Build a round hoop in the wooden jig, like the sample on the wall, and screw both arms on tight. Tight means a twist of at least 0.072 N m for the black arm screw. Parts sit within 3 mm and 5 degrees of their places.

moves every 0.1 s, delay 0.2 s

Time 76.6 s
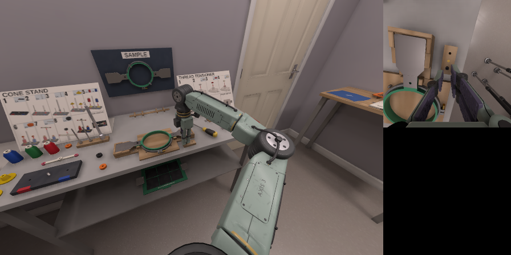C535 R488606377500600500554500416016e553562318

R500501500
R499504500
R500507500
R500508500
R500508500
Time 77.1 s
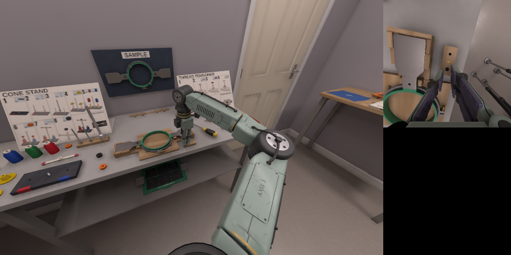C535 R488606378500600500554500416016e554563318

R500505500
hold
R500501500500500500490
hold
hold
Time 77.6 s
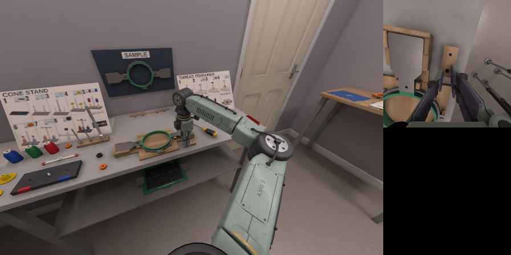C535 R488609378500600500554500416016e554564318

hold
hold
hold
hold
hold
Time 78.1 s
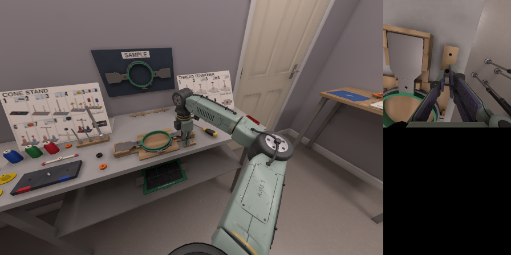C535 R488609377500600500554500416008e554564318

R500493500
R500485500
R500474501500498500500e496480499
R498470502500494500500e493468498
R493477506500481500500e490478502
R488489509501469500500e487494508
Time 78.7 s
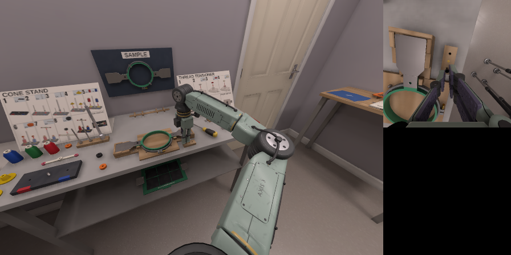C535 R488603378500600500554500416008e553561318

R486498511500463500500e485503511
R487499512500462500500e484502511
R487498512500461500500
R487499511501463500500
R486499511501462500500
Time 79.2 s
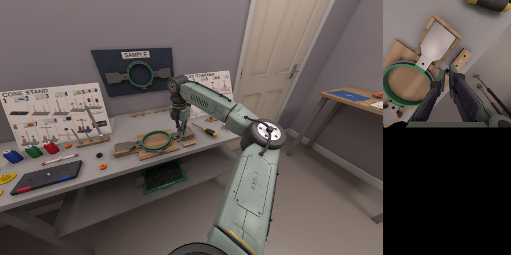C535 R482597382500600500589500455008e546556321

R486499512501461500500e484501509
R486499512500462500500e483499508
R487499511500464500500e483499508
R490501508500471500500
R493504506501478500500
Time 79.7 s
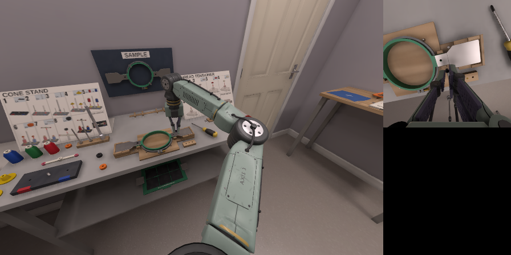C535 R475596388500600500598500522008e537557326

R497509503501489500500
R499511501
R500507500500500500500
R500502500
hold
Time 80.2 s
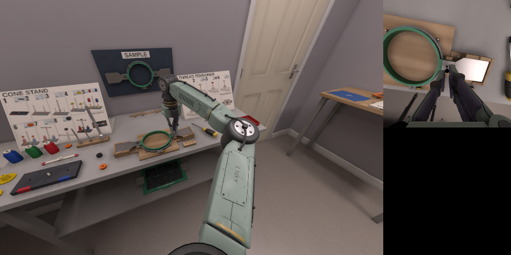C535 R472599391500600500585500552008e534560328

hold
R500504500
R500507500
R500508501
R500506501
R499504500
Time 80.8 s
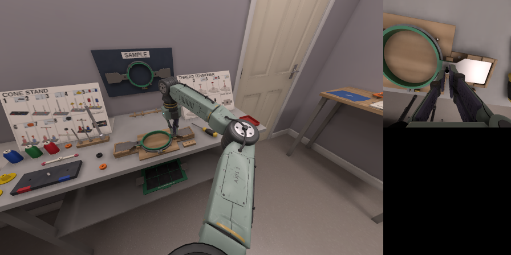C535 R472602391500600500586500552008e534561329

hold
hold
R500501500
hold
R500502500
R500503500
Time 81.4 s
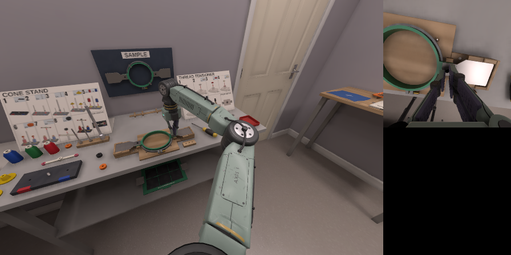C535 R472603391500600500586500552008e534562329

R500503500
hold
R500501500
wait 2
R499501500500524500500e500495499
R498501499500548500500
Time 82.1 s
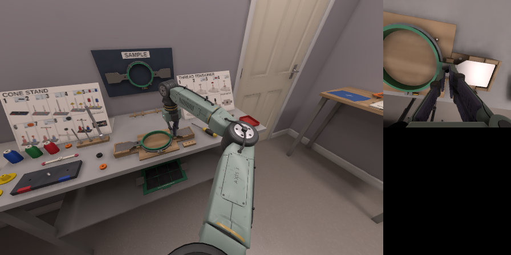C535 R472604391500600500586500552008e535563329

R498501500500559500500e499496500
R497501501500560500500
R497501501500561500500e498495500
R497501502500560500500
R497501502500562500500e497495500
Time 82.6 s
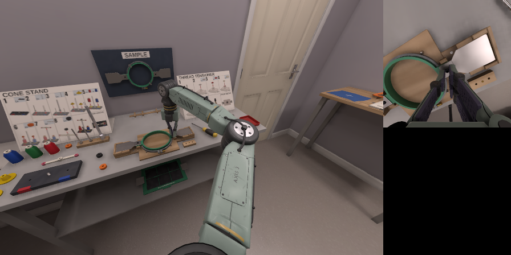C535 R471604391500600500597500477008e534561329

R498501503500562500500
R498501503500562500500e497495500
R499501504500560500500
R500501504500561501500e498494500
R501501504500561501500e499494499
